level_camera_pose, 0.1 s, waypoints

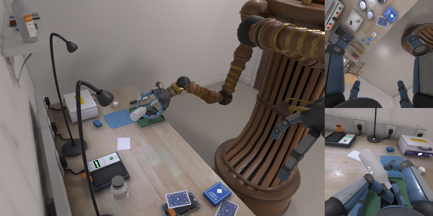R -107 727 1042, -82 40 -41, -14 55 82, 21, tips 0 34 122, 32 0 177, 0 75 179, -30 0 176. L 395 444 423, 0 100 0, -49 0 87, 195, tips 0 110 179, 110 0 179, 0 -110 179, -110 0 179. Camera 1552, 0 56 83, 100 -1 0
R473682510418540459486555582021t500500500i500500500m500500500r500500500 L599611356500600500451500587195t500500500i500500500m500500500r500500500

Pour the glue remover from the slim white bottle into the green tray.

R473681511415534459485560579021i484500493r515500493
